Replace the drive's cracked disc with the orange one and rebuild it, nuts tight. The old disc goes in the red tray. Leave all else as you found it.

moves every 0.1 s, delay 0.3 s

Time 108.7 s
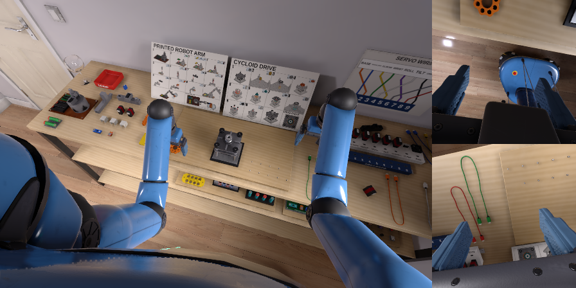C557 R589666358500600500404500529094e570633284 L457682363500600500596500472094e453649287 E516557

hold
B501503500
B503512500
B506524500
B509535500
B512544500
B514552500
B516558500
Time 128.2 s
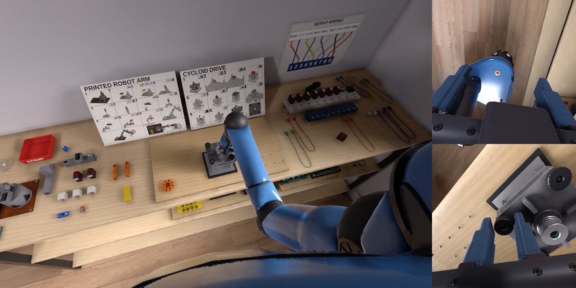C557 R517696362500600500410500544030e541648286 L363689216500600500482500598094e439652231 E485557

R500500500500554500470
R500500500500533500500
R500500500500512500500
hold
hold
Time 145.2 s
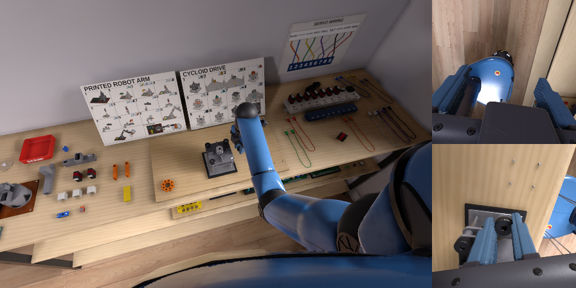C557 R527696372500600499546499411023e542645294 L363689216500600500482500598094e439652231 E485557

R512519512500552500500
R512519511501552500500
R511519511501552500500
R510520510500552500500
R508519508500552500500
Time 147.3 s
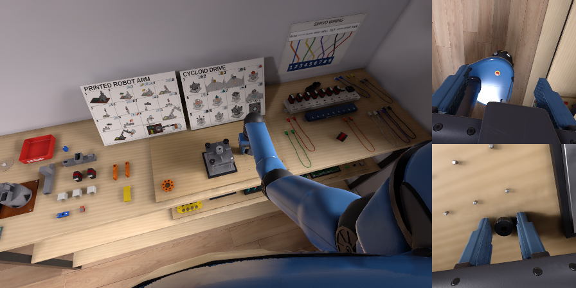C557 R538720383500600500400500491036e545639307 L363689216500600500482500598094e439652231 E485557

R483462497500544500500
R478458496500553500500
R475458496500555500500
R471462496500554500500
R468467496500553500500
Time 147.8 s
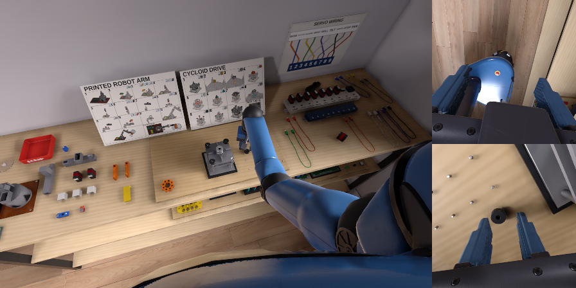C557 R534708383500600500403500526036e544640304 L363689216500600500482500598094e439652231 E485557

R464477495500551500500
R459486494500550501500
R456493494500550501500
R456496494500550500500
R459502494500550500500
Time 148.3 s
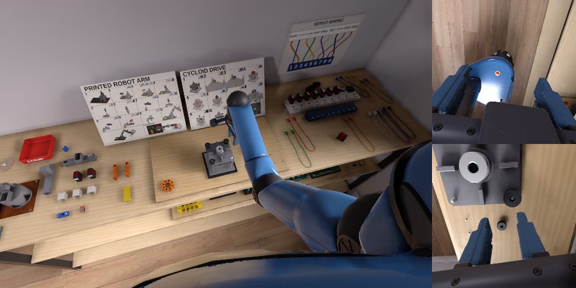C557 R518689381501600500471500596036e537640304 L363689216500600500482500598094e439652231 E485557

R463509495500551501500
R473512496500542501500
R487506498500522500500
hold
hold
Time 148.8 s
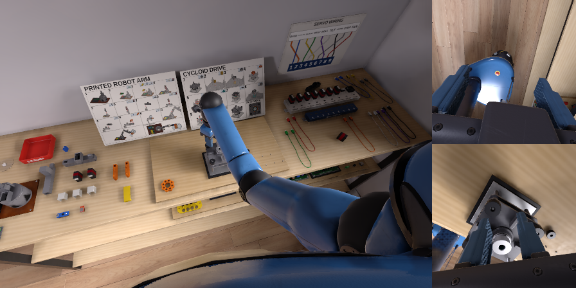C557 R495689378501600500562500579036e528637305 L363689216500600500482500598094e439652231 E485557

hold
hold
R500504500
R500508500
R500510500
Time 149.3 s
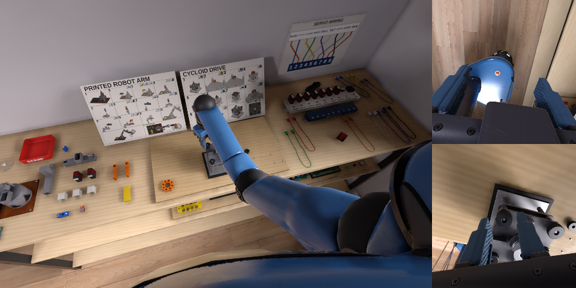C557 R491691377501600500576500565036e526636306 L363689216500600500482500598094e439652231 E485557

R500511500500500501464
R500507500
hold
hold
hold
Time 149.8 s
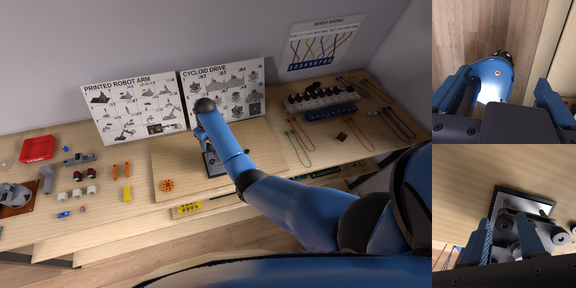C557 R491695377500600500576500565036e527636305 L363689216500600500482500598094e439652231 E485557

hold
R500500500500496500500
R500500500500475500500
R500500500500453500500
R500500500500443500500
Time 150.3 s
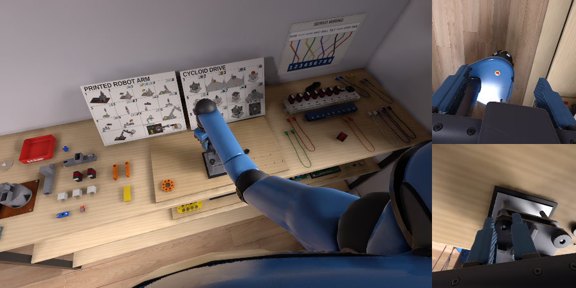C557 R491696377500600500576500565024e527636305 L363689216500600500482500598094e439652231 E485557

R500500500500441500500
R500500500500441500500
R500500500500441500500
R500500500500442500500
R500500500500442500500
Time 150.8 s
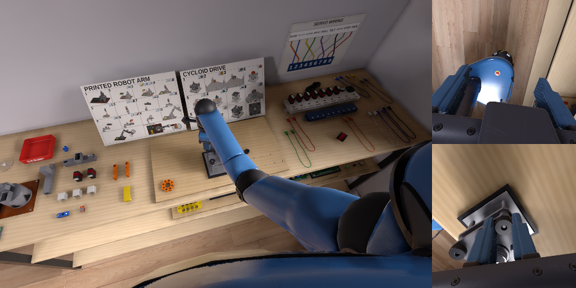C557 R491696377500600500504500600024e527636306 L363689216500600500482500598094e439652231 E485557

R500500501500441500500
R500500501500441500500
R500500501500442500500
R500500501500441500500
R500500501500441500500
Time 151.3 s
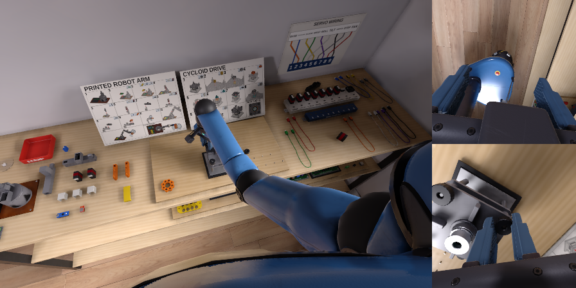C557 R491696377500600500411500546024e526637305 L363689216500600500482500598094e439652231 E485557

R500500501500441500500
R499500501500441500500
R499500501500442500500
R499500501500442500500
R499500501500441500500
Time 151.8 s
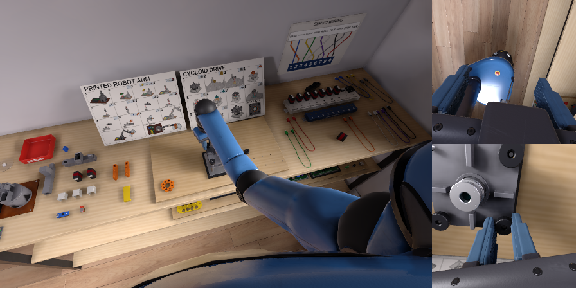C557 R491696377500600500420500440024e527637305 L363689216500600500482500598094e439652231 E485557

R499500500500441500500
R499500500500441500500
R499500500500441500500
R499500500500441500500
R499500500500441500500
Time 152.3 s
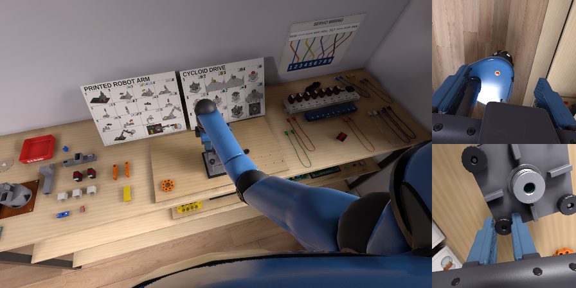C557 R491696377500600500519500402024e527637305 L363689216500600500482500598094e439652231 E485557

R499500500500441500500
R499500500500442500500
R499500500500446500510
R500500500500466500506
hold
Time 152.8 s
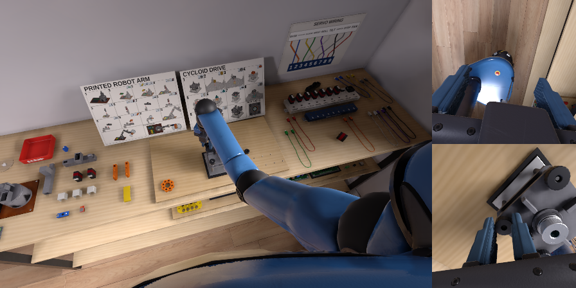C557 R491696377500600500597500475024e527637305 L363689216500600500482500598094e439652231 E485557

hold
R500500500500500500500
hold
hold
hold
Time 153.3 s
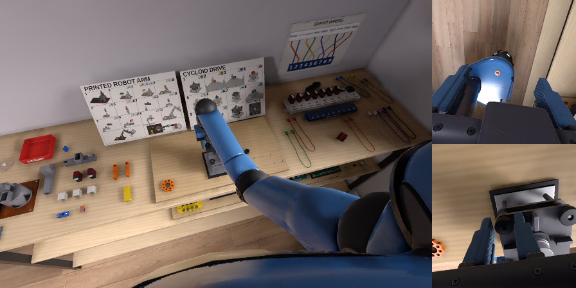C557 R491696377500600500596500526030e527637305 L363689216500600500482500598094e439652231 E485557

R500500500500525500500
R500500500500550500500
R500500499500558500500
R500500499500558500500
R500499500500558500500
R500499500500559500500
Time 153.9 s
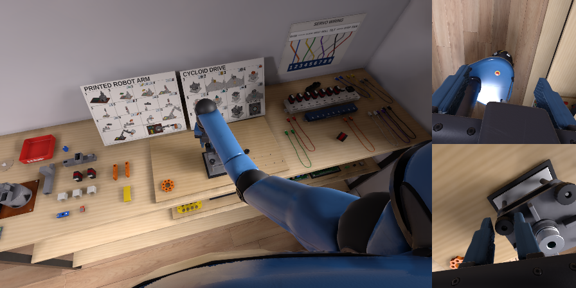C557 R491696377500600500598500478030e527637305 L363689216500600500482500598094e439652231 E485557

R500500500500559500500
R500500500500559500500
R500499500500559500500
R500499500499559500500
R500500500499558500500
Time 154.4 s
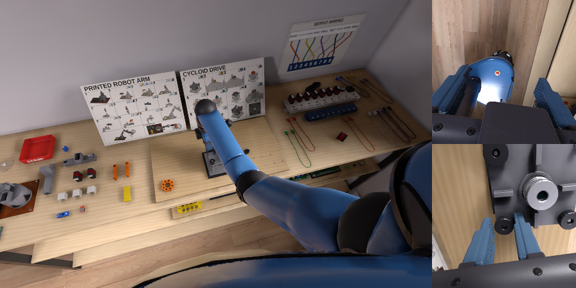C557 R491696377500600500523500403030e527637305 L363689216500600500482500598094e439652231 E485557

R500500500500558500500
R500500500500559500500
R500500499500559500500
R501500500500558500500
R501500500500558500500
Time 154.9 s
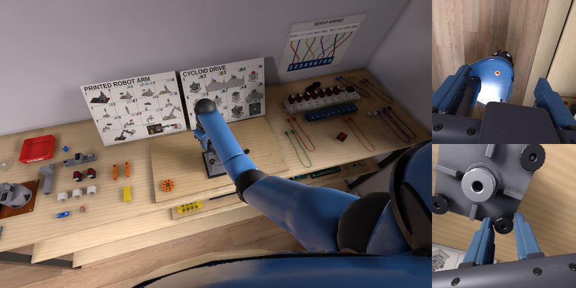C557 R491696377500600500422500437030e527636305 L363689216500600500482500598094e439652231 E485557

R500500500500559500500
R500500500500559500500
R500499500500559500500
R500499500500558500500
R500500500500558500500
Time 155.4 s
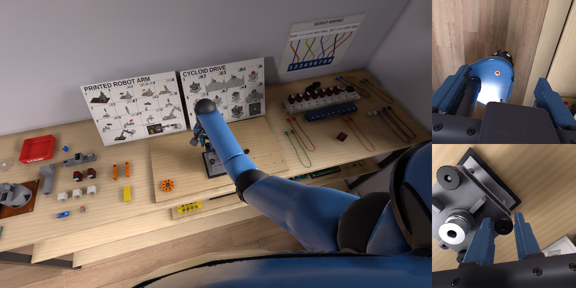C557 R491696377500600500410500543030e527636305 L363689216500600500482500598094e439652231 E485557

R500500499500555500470
R500499500501534500500
R500500500501512500500
hold
hold
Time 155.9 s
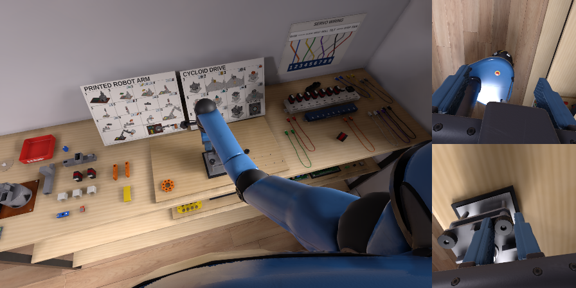C557 R491696377500600500492500600030e527636306 L363689216500600500482500598094e439652231 E485557

hold
R500499500500495500500
R500499500500475500500
R500499500500453500500
R500499500500443500500
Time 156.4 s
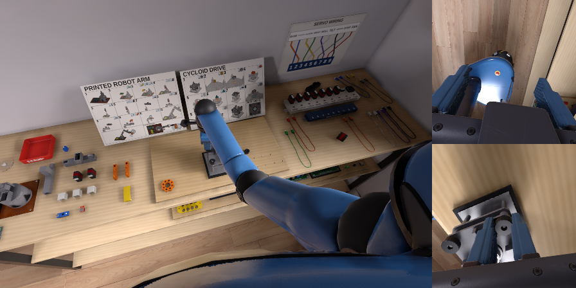C557 R491696377500600500495500600023e527637305 L363689216500600500482500598094e439652231 E485557

R500499500500442500500
R500499501500442500500
R500499501500441500500
R500499501500441500500
R500499501500441500500
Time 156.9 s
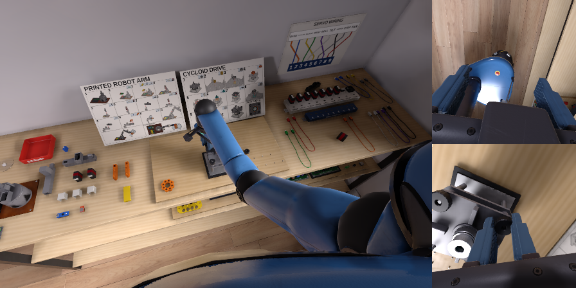C557 R491696377500600500418500557023e527637305 L363689216500600500482500598094e439652231 E485557

R500499501500441499500
R500499501500442499500
R499499501500441500500
R499499501500441500500
R499499501501441500500
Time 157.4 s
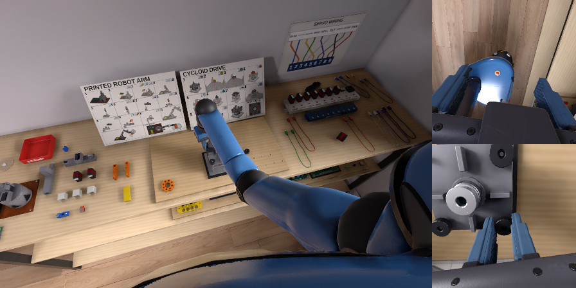C557 R491696377500600500413500450023e527637305 L363689216500600500482500598094e439652231 E485557

R499499501501441500500
R499499500500442500500
R499499500501442500500
R499499500501441500500
R499499500500441500500
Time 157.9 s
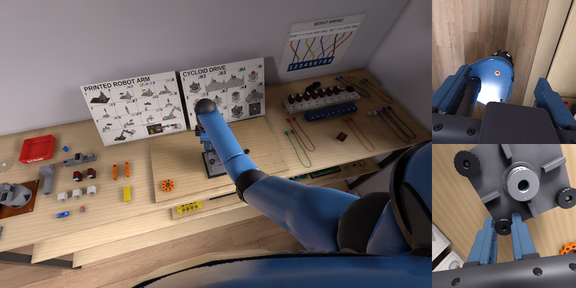C557 R491696377500600500508500400023e526636305 L363689216500600500482500598094e439652231 E485557

R499499500500441500500
R499499500500441501500
R499499500500441501500
R499499500500445500510
R500499500500466500507
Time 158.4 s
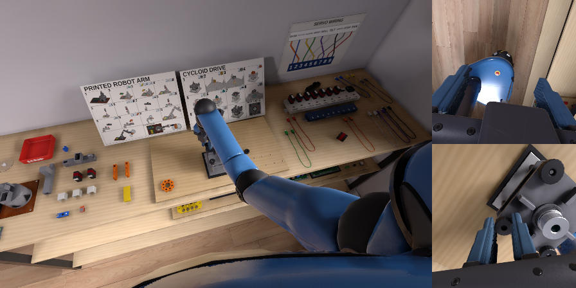C557 R491696377500600500593500464023e526636305 L363689216500600500482500598094e439652231 E485557

hold
hold
R500499500500500501500
R500500499
hold
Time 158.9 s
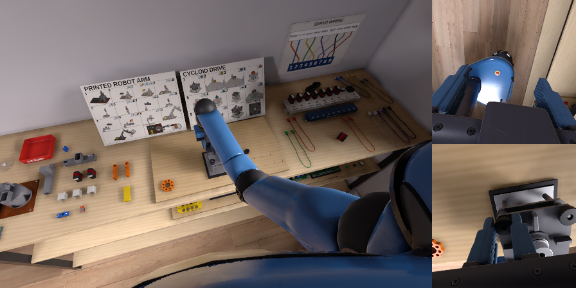C557 R491696377500600500596500526028e526636305 L363689216500600500482500598094e439652231 E485557

hold
hold
R500500500500525500500
R500500500500550500500
R500500500500558500500
R500500500500559500500
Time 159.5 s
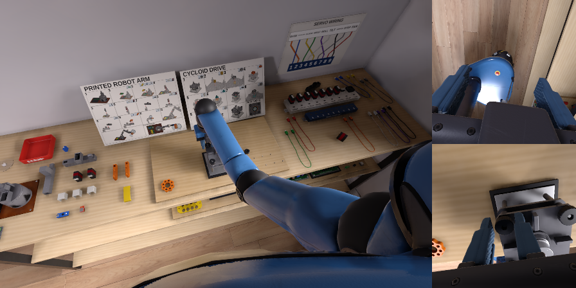C557 R491695377500600500598500521030e527637305 L363689216500600500482500598094e439652231 E485557

R500500500500559500500
R500500500500558500500
R500499500500558500500
R500499499500559500500
R500500499500559500500
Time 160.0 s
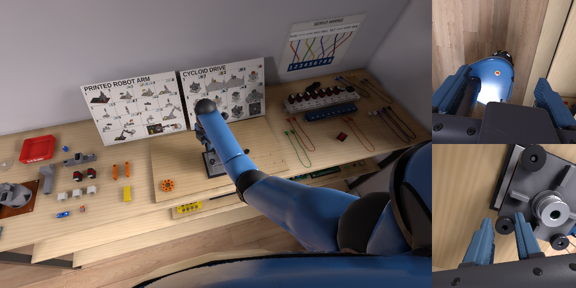C557 R491696377500600500563500422030e527637305 L363689216500600500482500598094e439652231 E485557

R501500500499559500500
R501499501500558500500
R500500500500558500500
R500500499500559500500
R500500500500559500500
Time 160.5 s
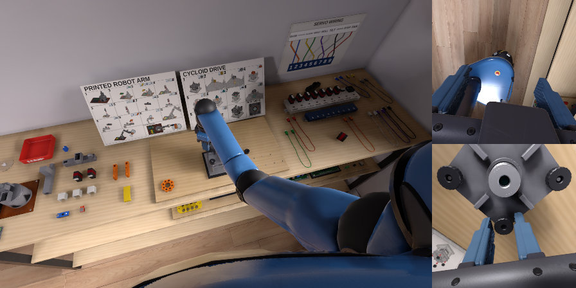C557 R491695377500600500457500410030e527637305 L363689216500600500482500598094e439652231 E485557

R500500500500559500500
R500499500500559500500
R500499500500558500500
R500500500500558501500
R500500500500559501500
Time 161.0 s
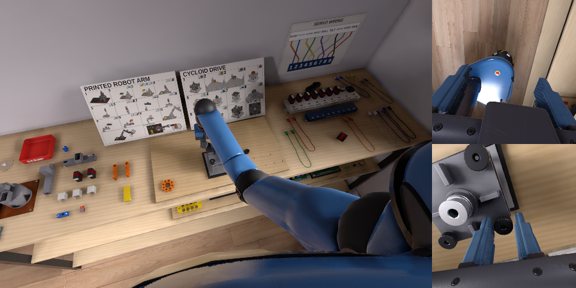C557 R491696377500600500400500500030e526636305 L363689216500600500482500598094e439652231 E485557

R501500499500559500500
R500500500500559500500
R500500500500554500470
R500499500500533500500
R500499500500512500500
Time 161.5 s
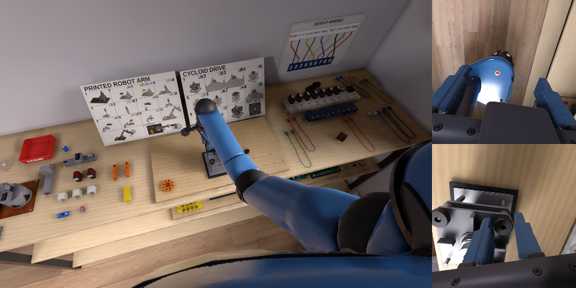C557 R491696377500600500456500590030e527636305 L363689216500600500482500598094e439652231 E485557

hold
hold
R500500500
R500500500500496500500
R500500500500475500500
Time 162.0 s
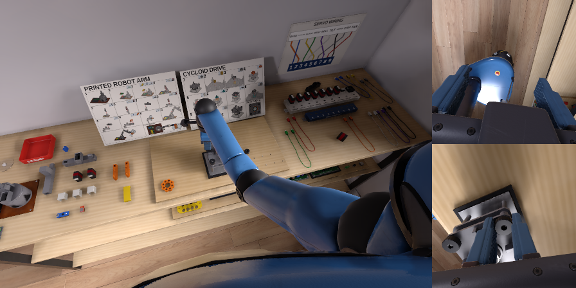C557 R491695377500600500496500600024e527636305 L363689216500600500482500598094e439652231 E485557

R500500500501453500500
R500500500501443500500
R500500500500441500500
R500500501500441500500
R500500501500441500500
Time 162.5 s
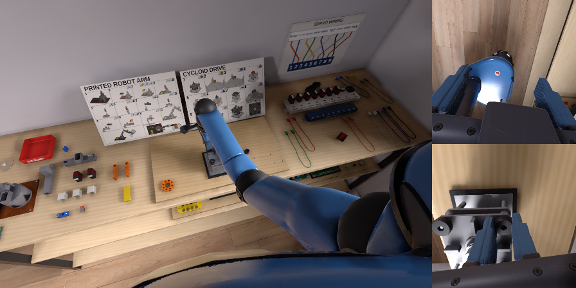C557 R491695377500600500450500587024e527637305 L363689216500600500482500598094e439652231 E485557

R500500501500442500500
R500500501500442500500
R500500501500441500500
R500500501500441500500
R499500501500441500500
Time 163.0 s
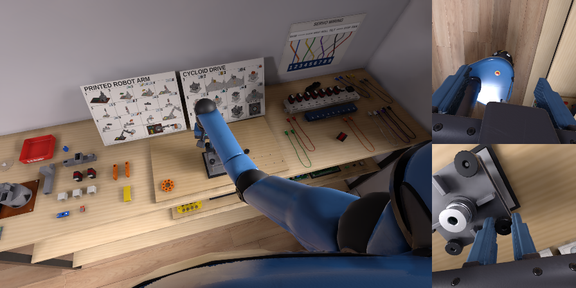C557 R491695377500600500400500493024e526636306 L363689216500600500482500598094e439652231 E485557

R499500501500441500500
R499500500500441500500
R499500500500442500500
R499500500500442500500
R499500500500441500500
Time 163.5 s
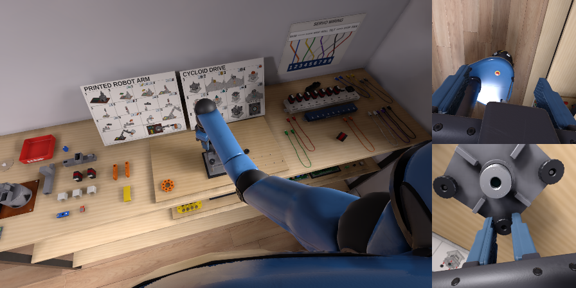C557 R491695377500600500464500407024e526637305 L363689216500600500482500598094e439652231 E485557

R499500500500441500500
R499500500500441500500
R499500500500441500500
R499500500500441500500
R499500500500441500500
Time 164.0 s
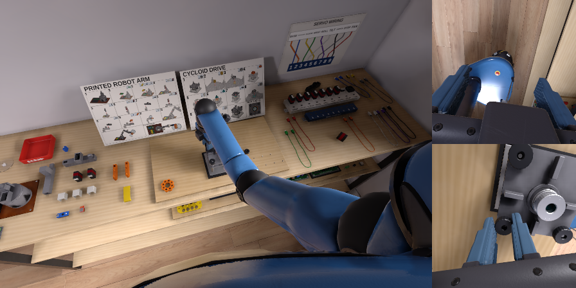C557 R491695377500600500568500427024e526637305 L363689216500600500482500598094e439652231 E485557

R499500500500446500510
R500500500500466500506
hold
hold
hold
